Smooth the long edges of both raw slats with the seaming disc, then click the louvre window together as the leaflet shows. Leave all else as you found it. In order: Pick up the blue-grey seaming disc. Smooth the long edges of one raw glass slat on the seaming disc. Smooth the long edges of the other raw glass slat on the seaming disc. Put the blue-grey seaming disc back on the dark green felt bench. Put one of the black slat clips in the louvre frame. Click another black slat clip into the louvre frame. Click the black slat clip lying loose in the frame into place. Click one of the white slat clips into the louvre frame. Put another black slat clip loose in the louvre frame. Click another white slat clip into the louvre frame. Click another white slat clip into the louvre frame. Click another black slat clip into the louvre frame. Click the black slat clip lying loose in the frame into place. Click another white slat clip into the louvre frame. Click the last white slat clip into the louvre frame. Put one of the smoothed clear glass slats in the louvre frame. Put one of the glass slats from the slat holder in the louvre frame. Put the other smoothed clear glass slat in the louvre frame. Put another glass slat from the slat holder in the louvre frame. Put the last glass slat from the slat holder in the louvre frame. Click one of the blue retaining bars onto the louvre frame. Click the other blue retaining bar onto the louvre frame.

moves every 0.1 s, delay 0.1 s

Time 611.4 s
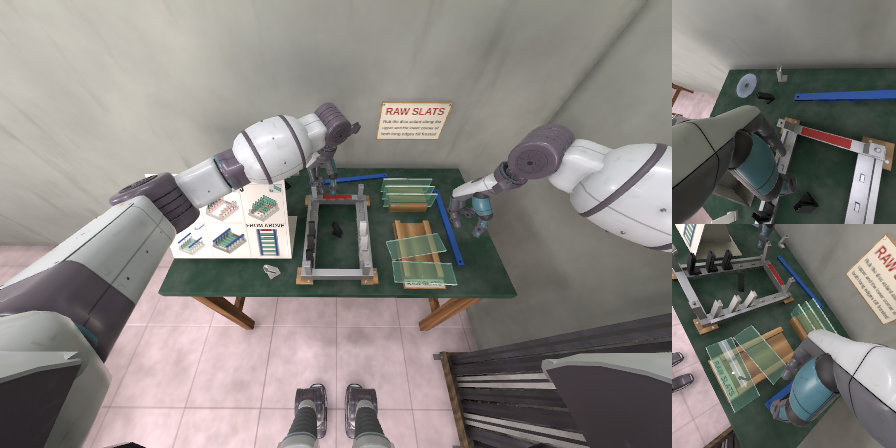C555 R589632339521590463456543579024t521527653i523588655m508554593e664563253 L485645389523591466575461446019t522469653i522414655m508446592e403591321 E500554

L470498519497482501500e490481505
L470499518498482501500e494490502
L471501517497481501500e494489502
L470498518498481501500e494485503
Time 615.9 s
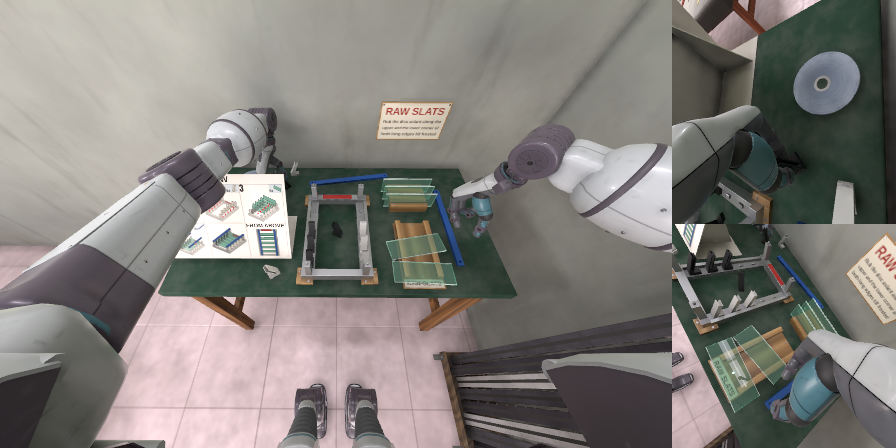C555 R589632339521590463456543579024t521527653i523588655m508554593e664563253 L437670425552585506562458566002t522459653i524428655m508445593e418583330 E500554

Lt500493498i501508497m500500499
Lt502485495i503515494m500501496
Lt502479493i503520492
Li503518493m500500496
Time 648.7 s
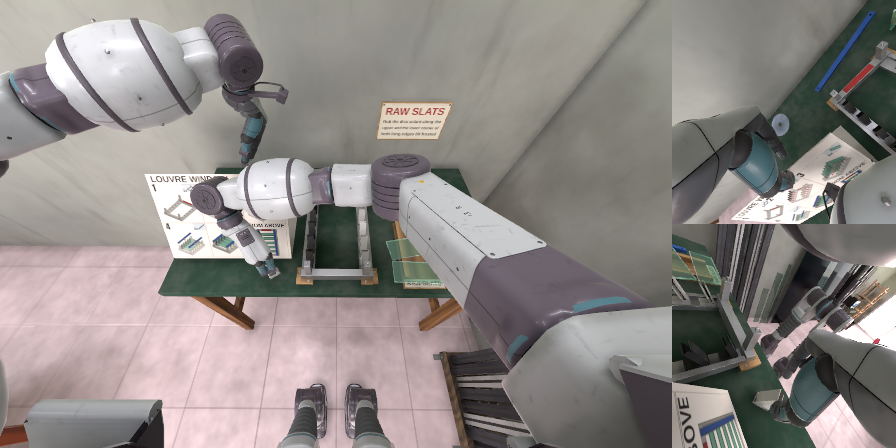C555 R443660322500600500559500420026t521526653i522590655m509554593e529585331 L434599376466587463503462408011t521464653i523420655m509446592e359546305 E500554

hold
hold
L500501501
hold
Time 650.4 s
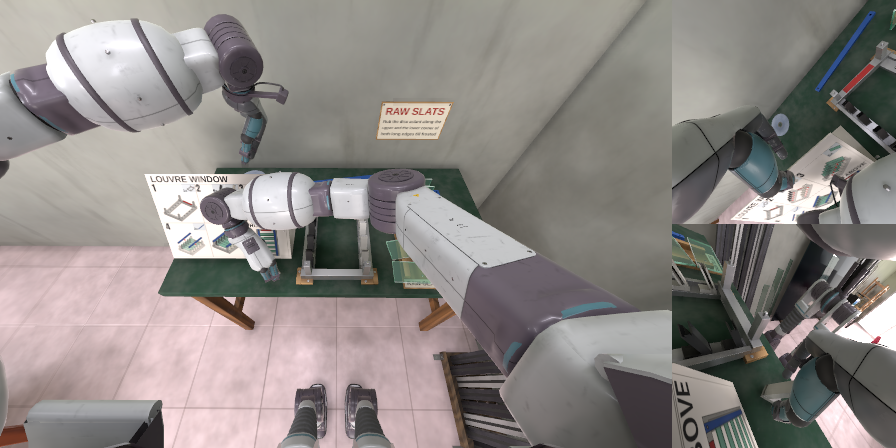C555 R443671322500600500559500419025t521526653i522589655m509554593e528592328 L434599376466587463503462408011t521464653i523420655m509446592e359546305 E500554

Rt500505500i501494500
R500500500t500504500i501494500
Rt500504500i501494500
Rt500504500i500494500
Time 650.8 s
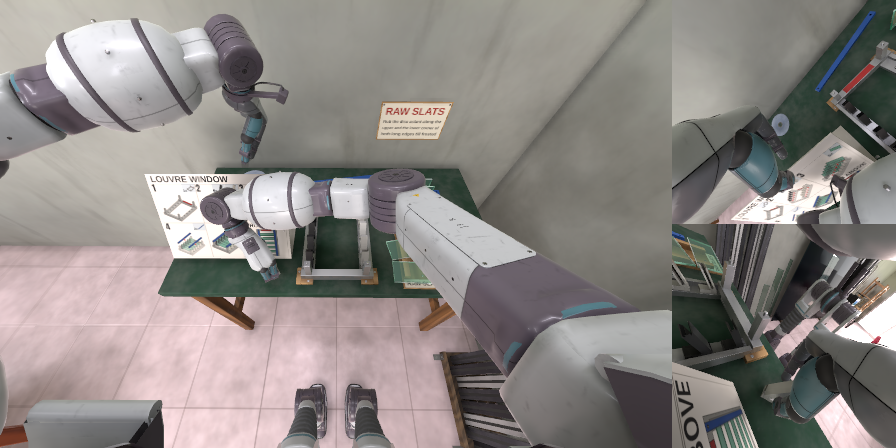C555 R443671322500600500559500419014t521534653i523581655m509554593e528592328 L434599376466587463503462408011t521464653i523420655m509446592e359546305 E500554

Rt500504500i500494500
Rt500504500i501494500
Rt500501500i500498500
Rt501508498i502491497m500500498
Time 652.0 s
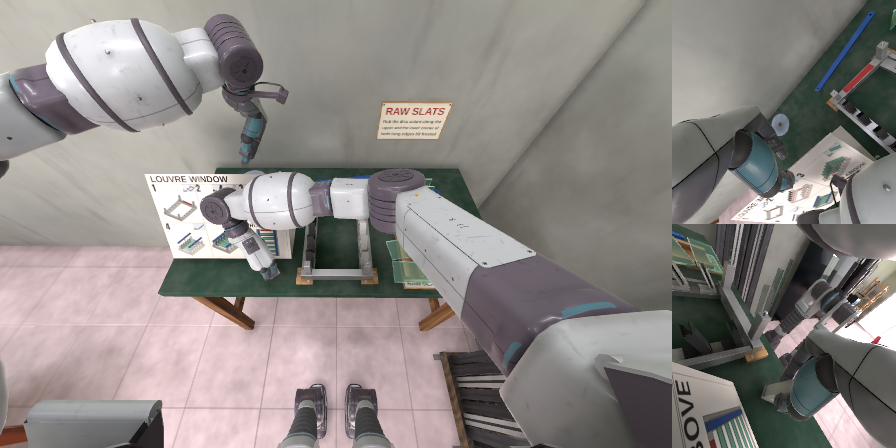C555 R443671322500600500559500419005t521538653i524574655m509554585e528592328 L434599376466587463503462408011t521464653i523420655m509446592e359546305 E500554

hold
Rt504521494m500501497
hold
hold
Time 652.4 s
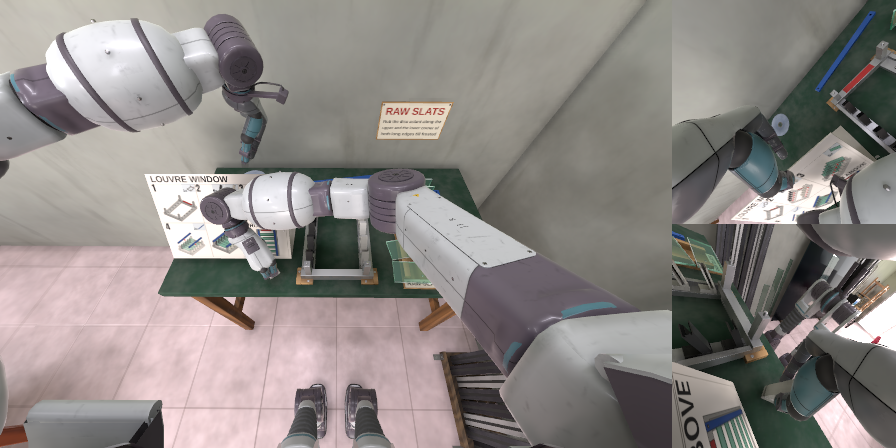C555 R443671322500600500559500419006t521538653i524574655m509555580e528592328 L434599376466587463503462408011t521464653i523420655m509446592e359546305 E500554

Rm500501498
hold
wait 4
R499500501
hold
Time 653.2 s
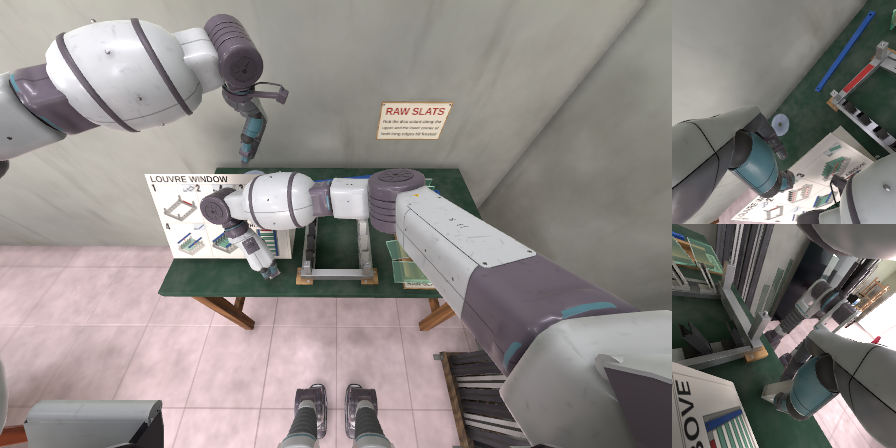C555 R443671322500600500559500419006t521538653i524574655m509556578e528592328 L434599376466587463503462408011t521464653i523420655m509446592e359546305 E500554

R500500500
hold
L497500498t500502500i500498500
L485502490500502498500t500506500i499494500
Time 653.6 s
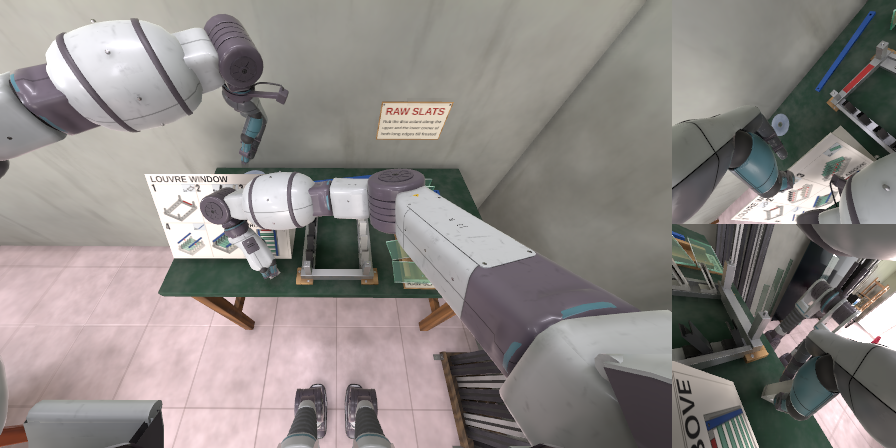C555 R443671322500600500559500419006t521538653i524574655m509556578e528592328 L434599376466587463503462408011t521464653i523420655m509446592e359546305 E500554

L471504481499503497500t500509500i499491500
L457501480t500511500i498489500
R498497499500501500500 L452497484500501499500i499493500e469495462
R500480500500506500500 L451494488e472493462
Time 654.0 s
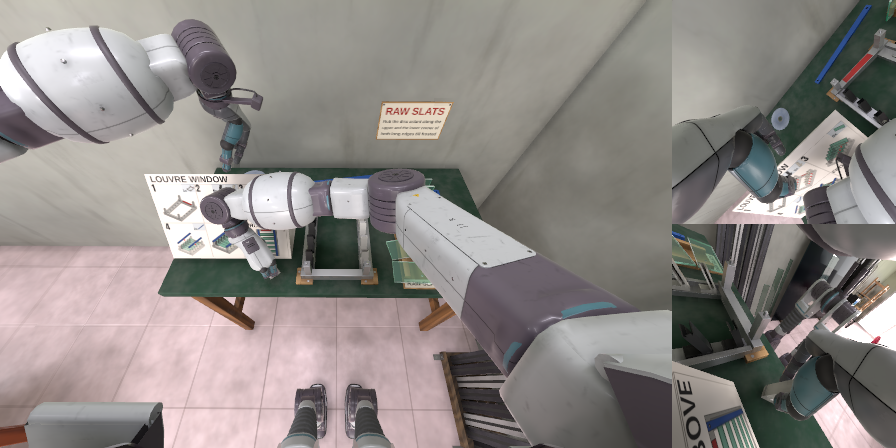C555 R443671322500600500559500419006t521538653i524574655m509556578e528592328 L422600369467587464500462408027t521475653i522409655m509446592e351547295 E500554

R501462501500511500500 L452493489e474494462
R502454502500516500500 L452493489e477495462
R503457501499519500500 L455495489
R507461506499520500500 L470496493
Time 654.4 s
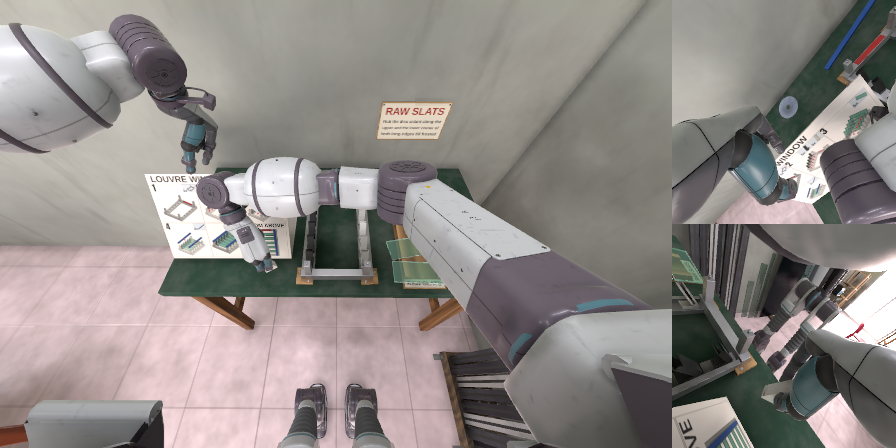C555 R443657322500600500544500410006t521538653i524574655m509556578e532588331 L402597365467587464499462408030t521477653i522407655m509446592e340545279 E500554

R513465512499520500500 L488499497
R522474519499520501500
R529483525499520501500e543494505
R533492528500520500500
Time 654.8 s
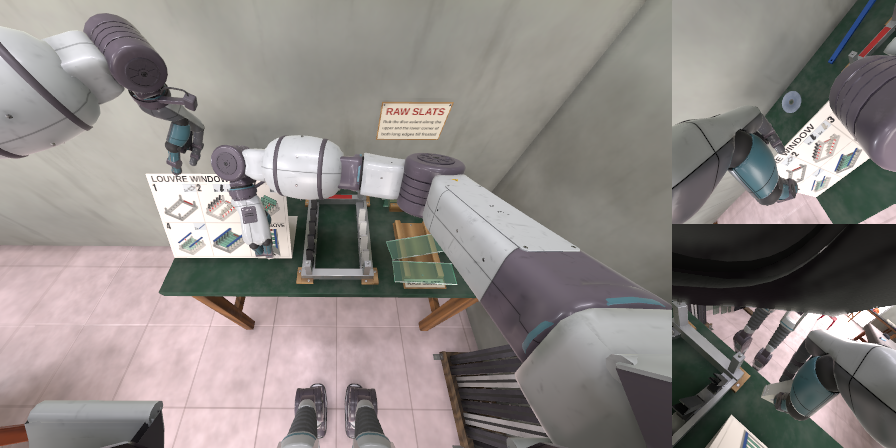C555 R450643329500600500514500401006t521538653i524574655m509556578e549585334 L397597363467587464499462408030t521477653i522407655m509446592e337544273 E500554

R533497528500520500500
R532499528499520500500
R532500528499520500500
R532500528500520500500
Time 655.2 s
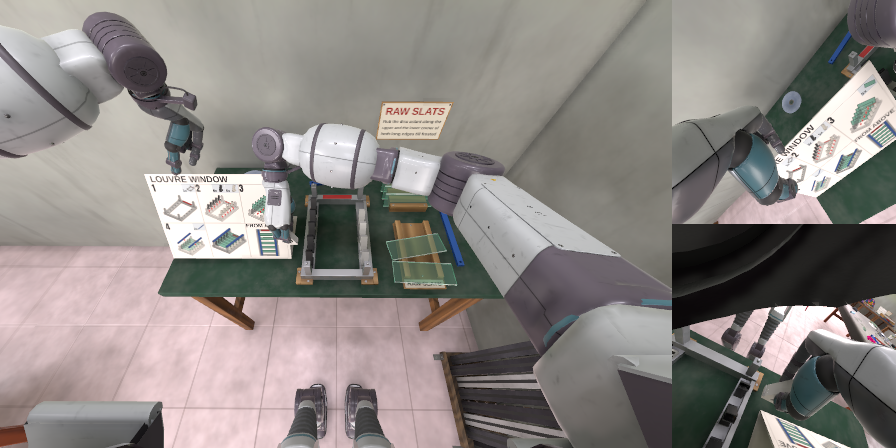C555 R464642341500600499485499401006t521538653i524574655m509556578e566585333 L397596363467587464499462408030t521477653i522407655m509446592e337544273 E500554

R533500529500520501500e539497493
R533500529500520501500
R533500529500520500500
R532501527500519500500
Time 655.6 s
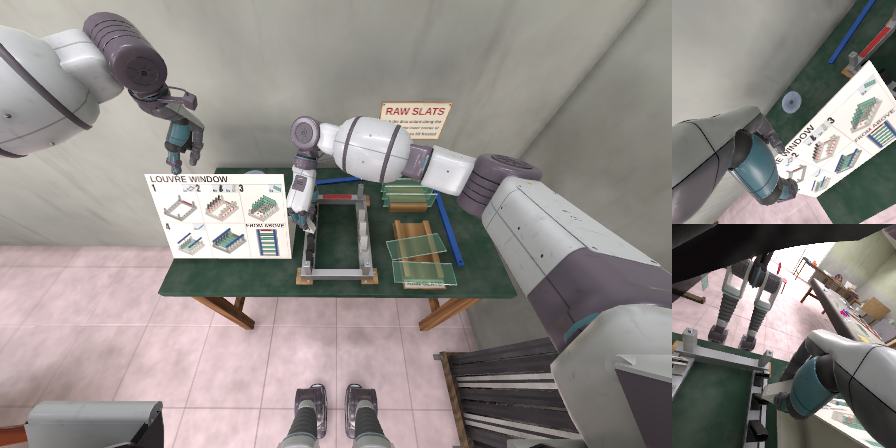C555 R477642352500600499458499409006t521538653i524574655m509556578e581584329 L397596363467587464499462408030t521477653i522407655m509446592e337544273 E500554

R532500528500519500500
R532500528500520500500
R533501528500520500500e531496489
R533500528501520500500e530495489
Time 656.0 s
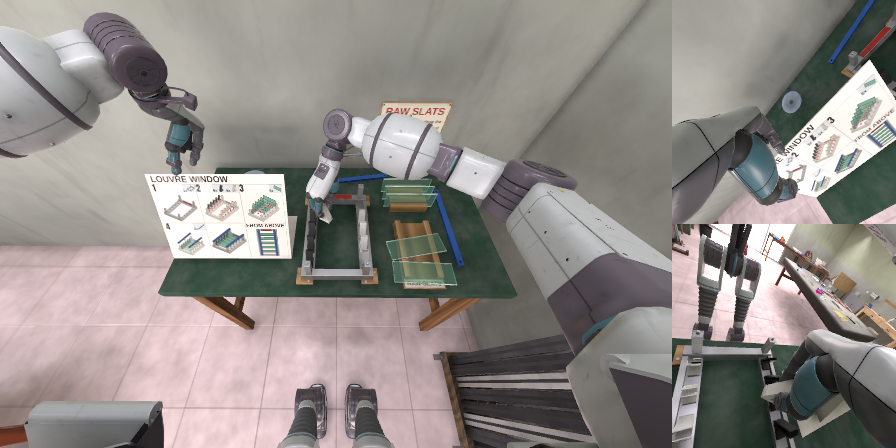C555 R490642364500600499434499425006t521538653i524574655m509556578e594584325 L397597363467587464499462408030t521477653i522407655m509446592e337544273 E500554

R532499528501519501500e528496488
R532500527500519501500e525497487
R532501528500520500500e524497488
R532500528500520500500e523497488
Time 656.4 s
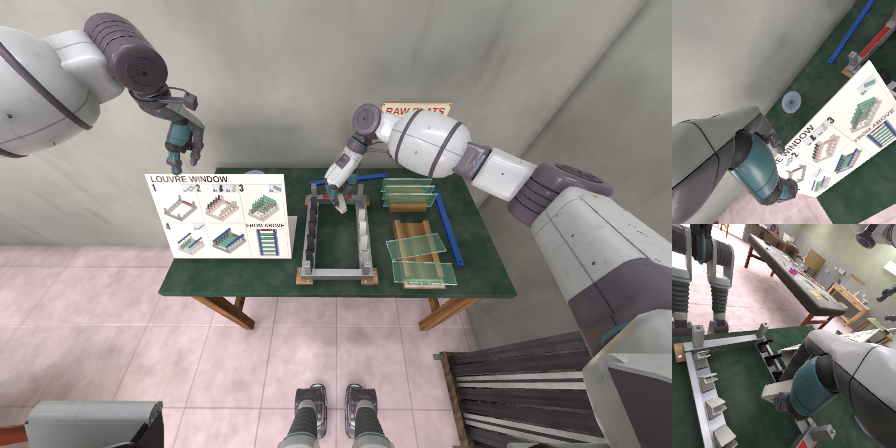C555 R501642374499600499418499443006t521538653i524574655m509556578e602583322 L397597363467587464499462408030t521477653i522407655m509446592e337544274 E500554

R532502528501520500500e522498488
R532503528501520500500
R531507527501520500500
R525518521500520500500
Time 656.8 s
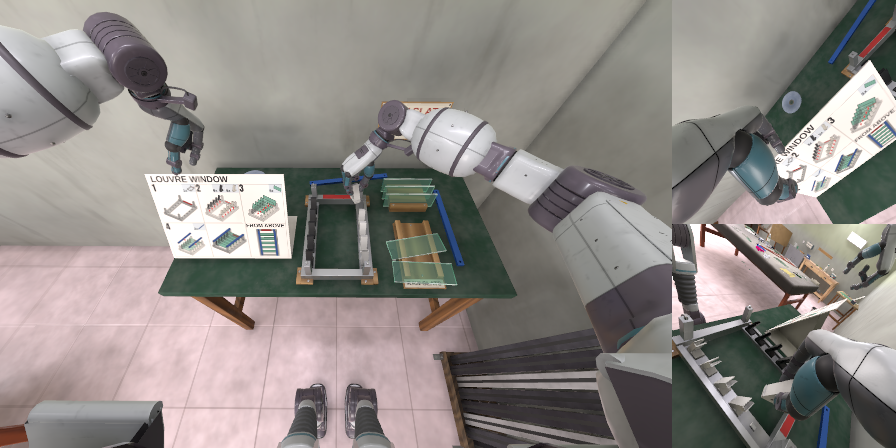C555 R515644387500600500404499471006t521538653i524574655m509556578e612582316 L397597363467587464499462408030t521477653i522407655m509446592e337544274 E500554

R518528515500519500500t505521494
R508540508501517500500e508515487
R502543503501515500500e505516488
R499531499501509500500e503511492
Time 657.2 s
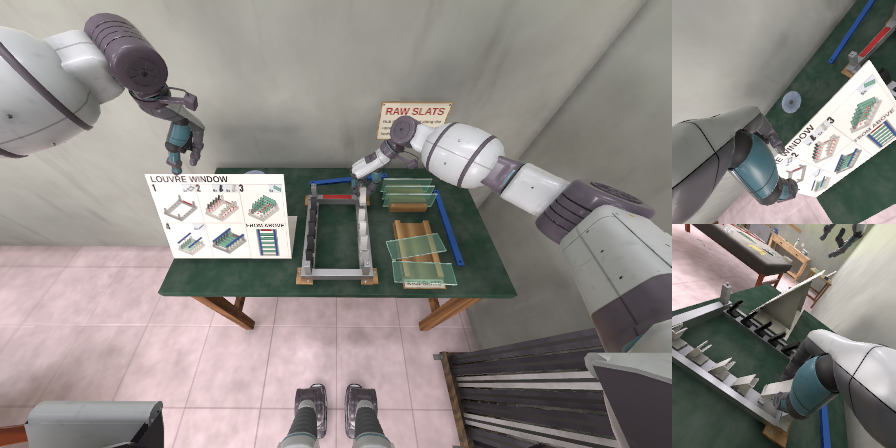C555 R520658392500600499400500496006t523538653i524574655m509556578e615587312 L397597363467587464499462408030t521477653i522407655m509446592e337544273 E500554

hold
hold
L500500500
hold
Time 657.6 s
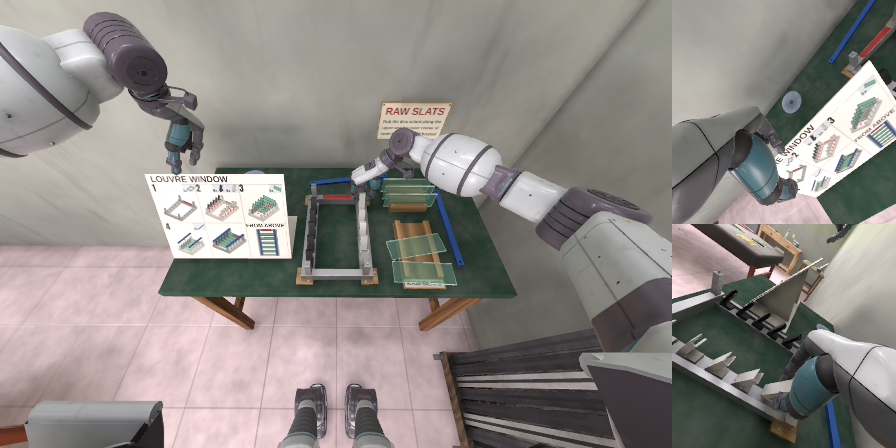C555 R520661392499600500400499499006t523538653i524574655m509556578e616588311 L397596363467587464499462408030t521477653i522407655m509446592e337544274 E500554

hold
R499507501500501501500t502521493 L505513482498505496500
R499512502499502502500 L509526463497510491500
R499514500 L510534451496513489500
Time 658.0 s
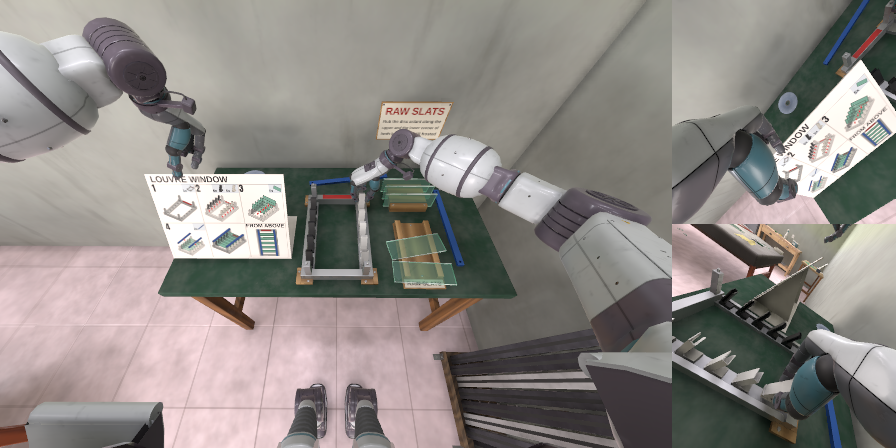C555 R520664391498600499400498500006t522539653i524574655m509556578e615590310 L399602356469588464491460409030t521477653i522407655m509446592e334546268 E500554

R499510500 L510532452496513488500
R500509500 L511533453495514488500
R501509500 L511536455495513488500
R501506500 L507540459495511490500
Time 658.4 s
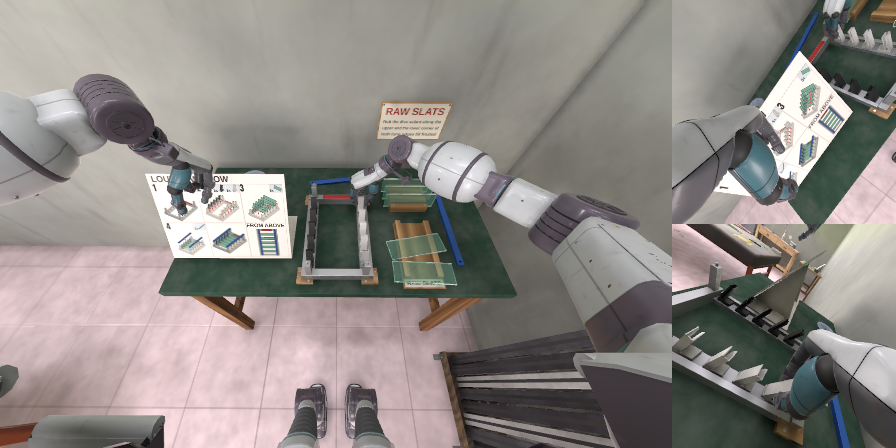C555 R519666392497600499400497501006t522539653i524575655m509556578e614592311 L403613340475590465470458414030t521477653i522407655m509446592e330547256 E500554

L502541466495509492500
L499528480
L499511493
L501501500500500499500
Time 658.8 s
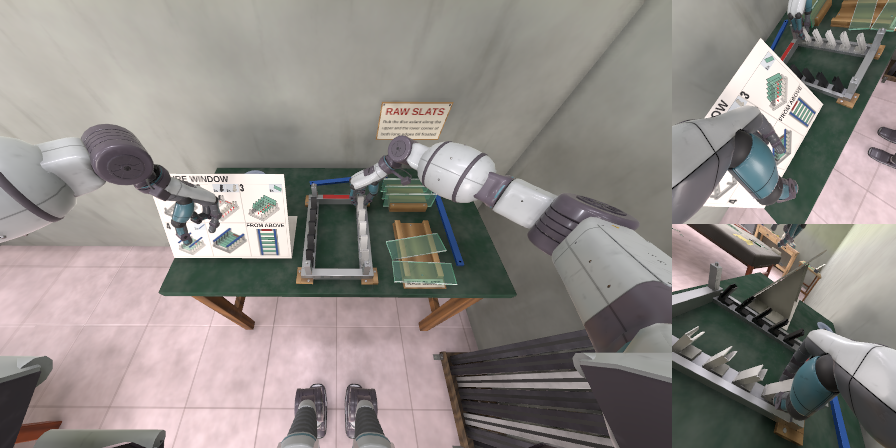C555 R519667392498600499400498501006t522539653i524575655m509556578e614592311 L404627329479590463458457420030t521477653i522407655m509446592e328548246 E500554

hold
hold
R501506500500497500500
R501507500500494500500
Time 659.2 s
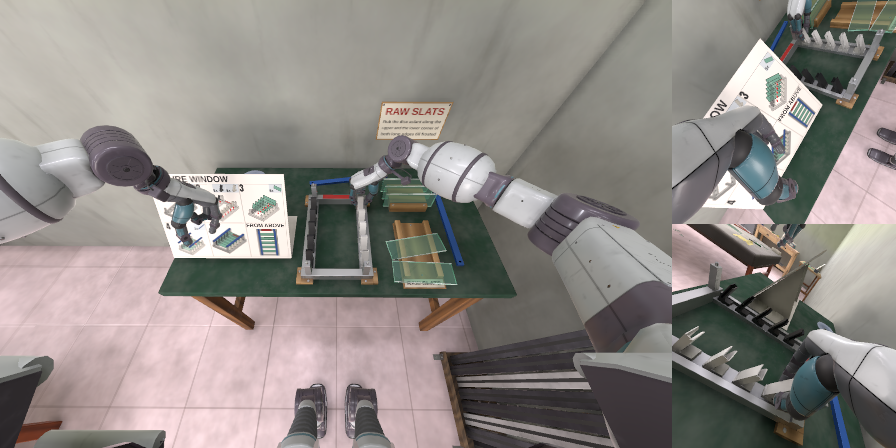C555 R519667392497600499400497500006t522539653i524575655m509556578e614592311 L404627329480591463458457420030t521477653i522407655m509446592e327548246 E500554

R501507500500495500500
R501507500500499499500
R502507500500506499500t502519494
R502507500500511500500
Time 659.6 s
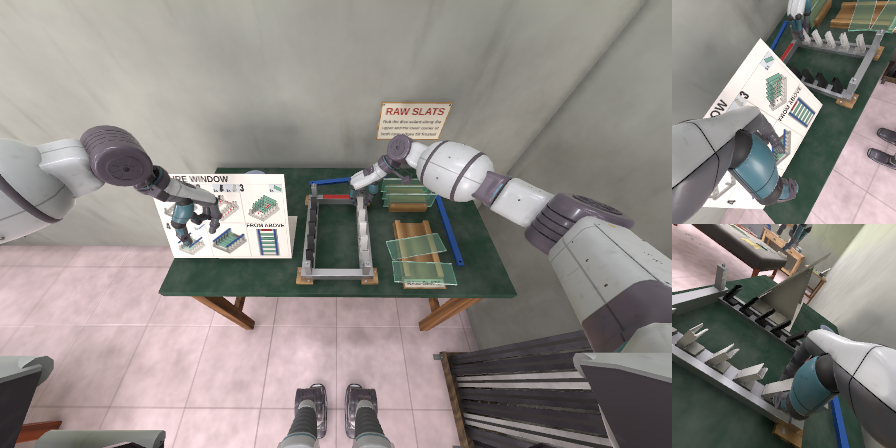C555 R519667392498600500400498498006t523540653i524575655m509556578e613592311 L404627329480591463458457420030t521477653i522407655m509446592e327548245 E500554

R502507500500509500500 L500499501
hold
R502505500500498500500
R502504500499494500500
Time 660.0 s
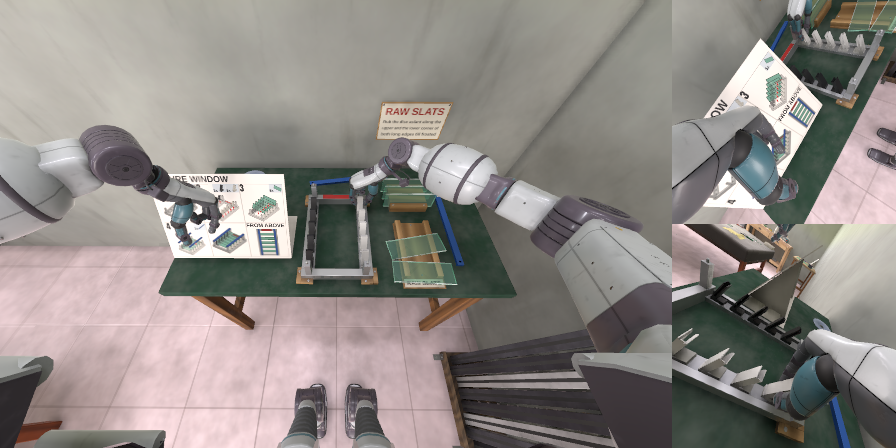C555 R519667392497600500400497505006t522540653i524575655m509556578e615592310 L404627329480591463458458420030t521477653i522407655m509446592e327548245 E500554

hold
hold
hold
hold
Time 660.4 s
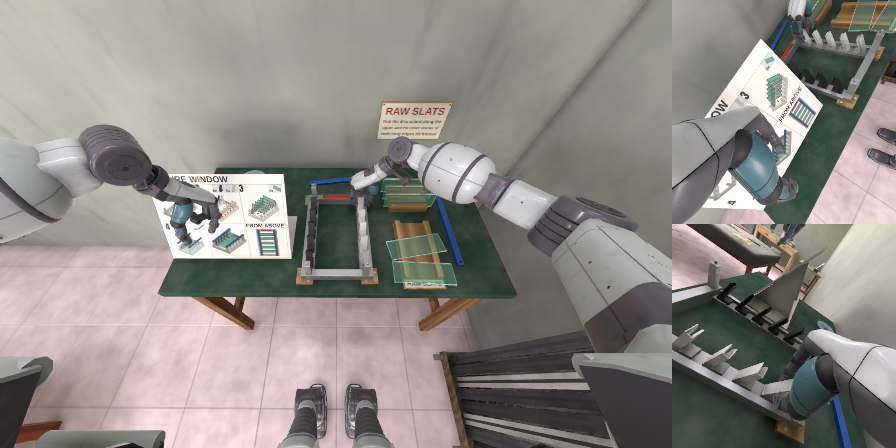C555 R520668392497600499400497501006t522539653i524575655m509556578e614592310 L404626328480591463458458420030t521477653i522407655m509446592e327548245 E500554

R500504500
R500507500
R500509500e499500501
R500511499
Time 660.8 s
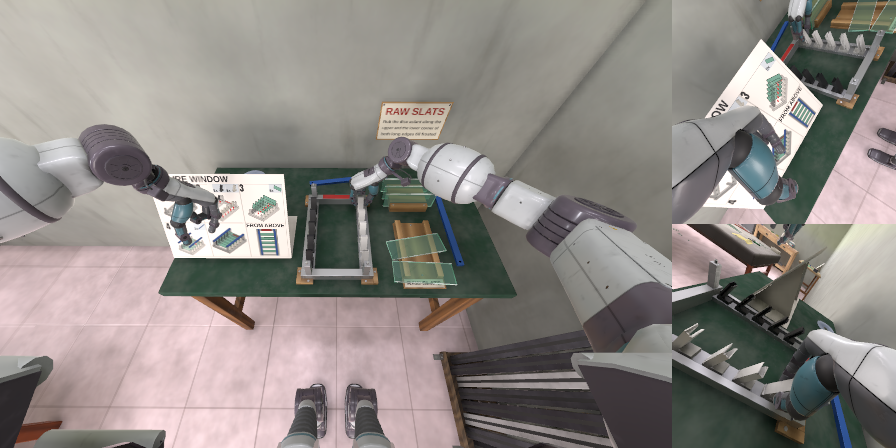C555 R519668392497600499400497501006t522539653i524575655m509556578e613592310 L404626329480591463458458420030t521477653i522407655m509446592e327548245 E500554

hold
hold
R500505500
R500502501
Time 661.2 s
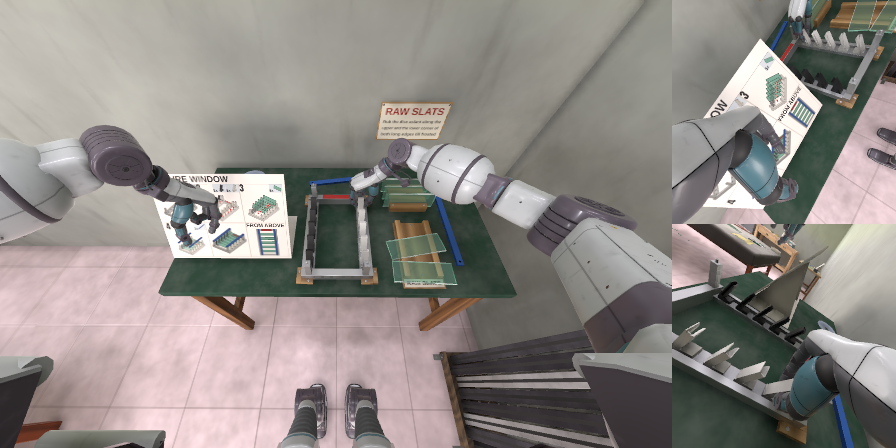C555 R520669392497600499400497501006t522539653i524574655m509556578e614592310 L404627329480591463458458420030t521477653i522407655m509446592e327548245 E500554

R500499501 L500500502
R500497501
R500497501
R500497501t501517495i503482494
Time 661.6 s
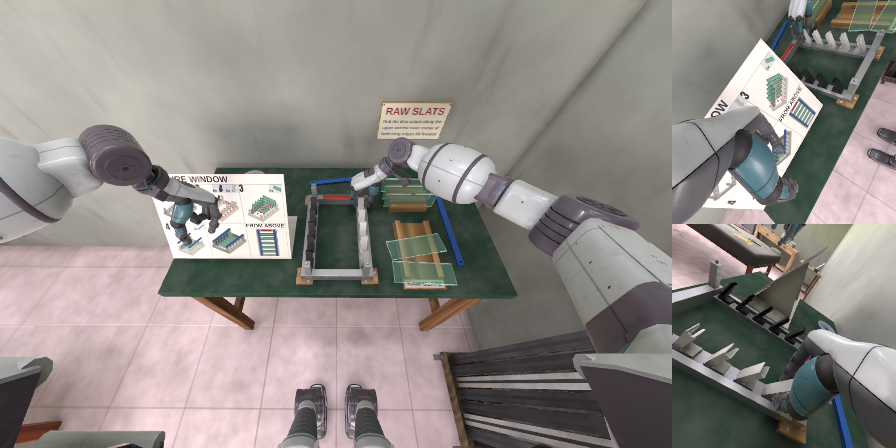C555 R520668391497600499400497501006t522538653i524574655m509556578e614592310 L404626328480591463458458420030t521477653i522407655m509446592e327548245 E500554

Rt501519494i503480493
Rt501520494i503479492
Rt501516496i503484495
R500499500t500505499i501495499
Rt500499500i500501500
R500500500
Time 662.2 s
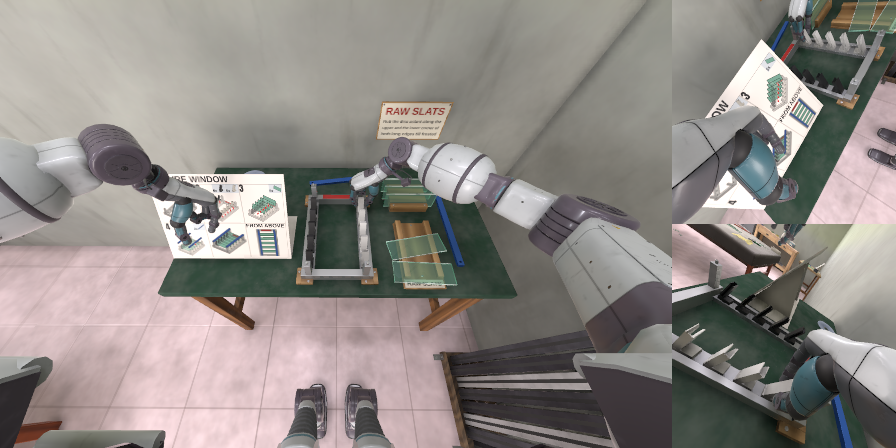C555 R520668391497600499400497501007t522538653i524575655m509556578e614592310 L404626328480591463458458420030t521477653i522407655m509446592e327548245 E500554

R500497500i500501500
R500482500t500500499
R503465498500501499500
R514461490500505497500t500496499i499504499m500500501
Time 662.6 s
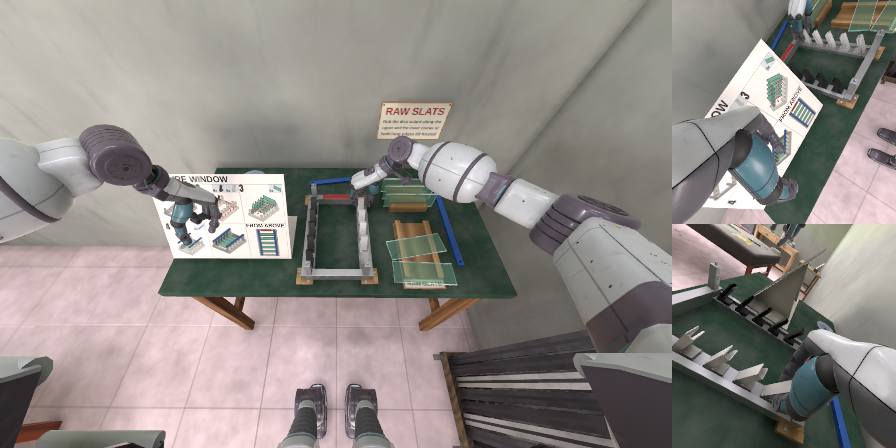C555 R520665392497600499400497501010t522536653i524577655m509556578e615591310 L404627328480591463458457420030t521477653i522407655m509446592e327548245 E500554

R526471479499511495500t499492501i498510499m500500502e536476482
R534481472499515494500t499491501i498512500m500499509e541477475
R536485471499516494500i499508500m500500507e540478472
R537489471498516493500t500498500m500500507
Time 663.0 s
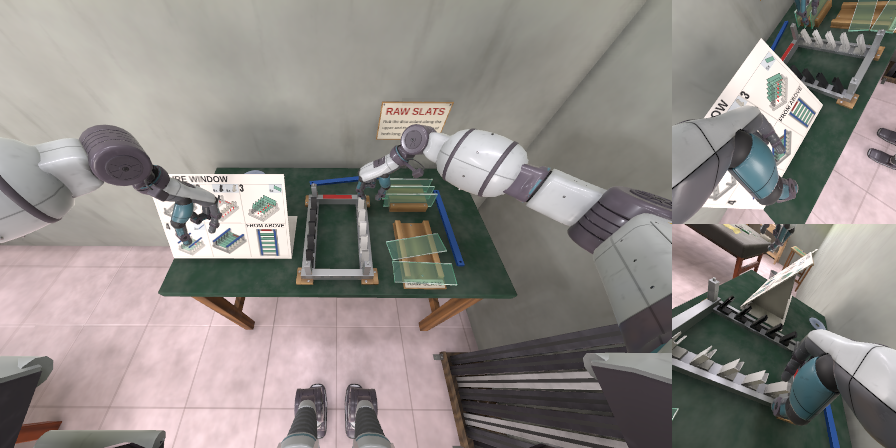C555 R529652385504600499401504514021t521529653i522586655m509555582e628582304 L404627329480591463458458420030t521477653i522407655m509446592e327548245 E500554

R537489471497517493500m500499506
R536487472497517493500
R536488471497516494500m500500504
R537489471496516494500
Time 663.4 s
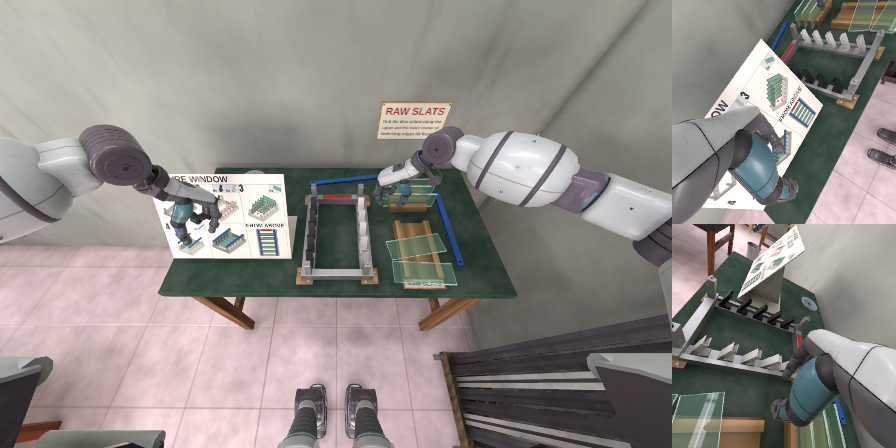C555 R546646372514599494409515540024t521527653i522589655m509554591e645572289 L404627328480591463458458420030t521477653i522407655m509446592e327548245 E500554

R537489472495517494500
R537489473495517494500
R537488473495516494500
R537488472495516494500e519480471
